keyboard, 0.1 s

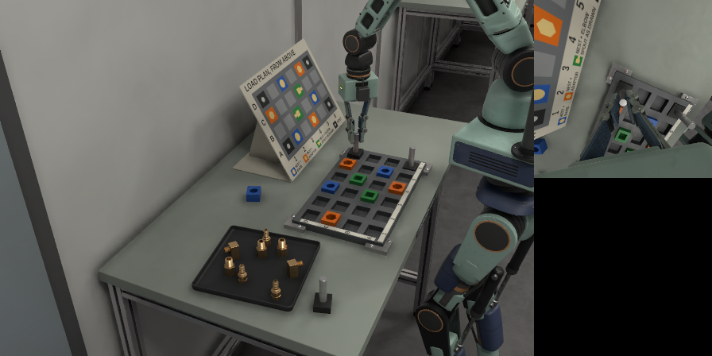R 226 786 1488, 1 100 1, 98 -1 20, 15. Base. Camera 871, -2 53 85, 100 4 0

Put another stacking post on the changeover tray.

> f2 x8
